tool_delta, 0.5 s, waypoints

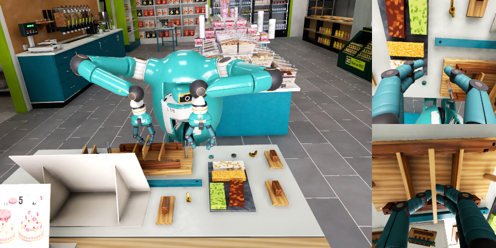R -216 583 1138, 8 100 -1, 100 -8 -5, 1, tips 0 -10 144, 12 8 146, -12 8 146. L 33 534 993, 0 100 0, -100 0 5, 40, tips 0 29 145, 12 -28 146, -12 -28 146. Base. Camera 696, -2 40 91, 100 5 0

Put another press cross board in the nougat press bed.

R503499513499499500499t500529481i500476487m500477487 L500500500500500500499t500500500i500500500m500500500 B500500500
